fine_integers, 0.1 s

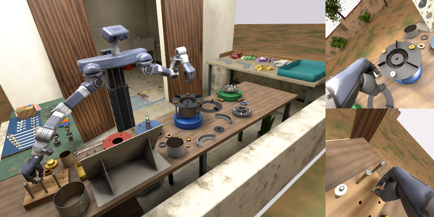R 488 -684 87, 0 0 -100, 27 -96 0, 0, tips 15 38 124, 16 56 125, 6 44 72, -10 40 64, -21 39 57. L 371 410 289, -1 -1 -100, -100 10 1, 10, tips 15 -29 125, 15 -64 125, 7 -43 74, -10 -40 66, -21 -39 60. Base. Camera 1412 -452 782, -76 45 -47, 54 83 -9
48834,-68356,8710,-31120,-4276,48,0,1527,3803,12413,1612,5562,12517,641,4383,7177,-965,4023,6370,-2106,3921,5725,37109,40959,28923,21061,-23198,-8,1019,1534,-2858,12480,1524,-6431,12549,652,-4323,7403,-965,-3994,6618,-2103,-3923,5956,0,0,0

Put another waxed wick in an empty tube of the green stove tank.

48831,-68354,8706,-31119,-4276,44,40,1605,4578,12271,1724,4779,12361,641,4381,6882,-965,4028,6074,-2042,3927,5589,37114,40964,28921,21059,-23197,-3,998,1553,-2835,12504,1523,-6340,12550,647,-4327,7417,-970,-3998,6615,-2151,-3997,5879,-1,4,-1
